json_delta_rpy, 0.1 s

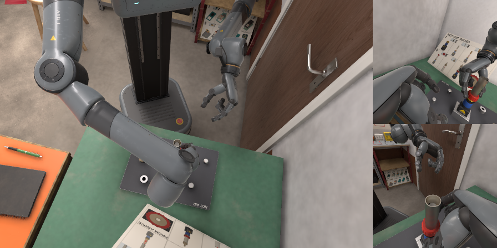R 527 -68 126, -49 -13 -86, -12 99 -8, 28, tips 17 16 123, 26 77 125, 6 44 75, -13 40 67. L 434 81 167, 24 -75 -62, -95 -30 0, 28, tips 17 -16 123, 26 -76 125, 6 -44 74, -13 -40 66. Camera 744 -187 864, -37 22 -90, 33 94 10

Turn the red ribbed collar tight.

{"right": {"position": {"x": -1.1, "y": 0.9, "z": -0.1}, "rotation": {"roll": 0.1, "pitch": 0.2, "yaw": 10.2}}}
